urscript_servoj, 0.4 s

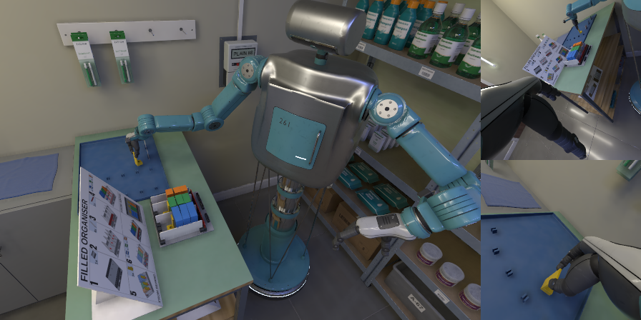R joints 10 30 25 80 -10 -83 76, 361 -649 84, 13 -3 -99, -19 -98 0, 10, tips 15 29 124, 15 65 125, 7 44 66. L joints 29 63 -9 109 95 -86 -37, 400 329 302, 0 0 -100, -42 91 0, 96, tips 15 12 123, 21 -106 124, 4 -106 125. Torso joints 450. Base. Camera 886 265 857, -66 -41 -63, -57 82 6
servoj([0.1818, 0.5243, 0.4327, 1.3942, -0.1769, -1.4461, 1.3199]) # right
rq_move(228) # right
set_thumb([0.015, 0.029, 0.124]) # right
set_index([0.015, 0.065, 0.125]) # right
set_middle([0.007, 0.044, 0.066]) # right
servoj([0.5066, 1.0965, -0.1643, 1.8990, 1.6624, -1.5044, -0.6463]) # left
rq_move(0) # left
set_thumb([0.015, 0.012, 0.123]) # left
set_index([0.021, -0.106, 0.124]) # left
set_middle([0.004, -0.106, 0.125]) # left
set_torso([0.450])
set_base([0.000, 0.000, 0.0000])

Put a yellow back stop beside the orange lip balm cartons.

servoj([-0.0086, 0.5742, 0.4374, 1.6940, 0.1355, -1.3553, 0.9564]) # right
rq_move(255) # right
set_thumb([0.016, 0.042, 0.121]) # right
set_index([0.017, 0.052, 0.121]) # right
set_middle([0.007, 0.044, 0.063]) # right
servoj([0.5120, 1.0960, -0.1657, 1.8992, 1.6631, -1.5074, -0.6435]) # left
set_torso([0.449])
